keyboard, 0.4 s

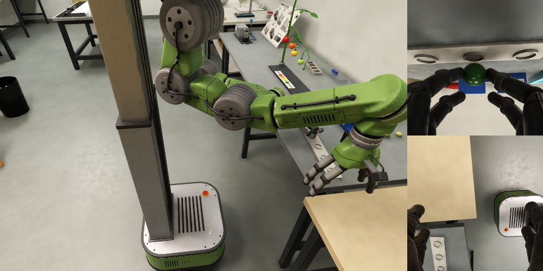R 341 482 385, 0 100 0, -100 0 -6, 126, tips 18 -74 147, 18 74 147, -18 74 147, -18 -74 147. L 481 627 805, 82 57 -5, 8 -4 100, 24, tips 18 19 146, 18 -21 146, -18 -21 147, -18 26 147. Base. Camera 1456, -1 63 77, 100 1 0

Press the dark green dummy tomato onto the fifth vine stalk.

L> a4 r57 w43 q1 x15
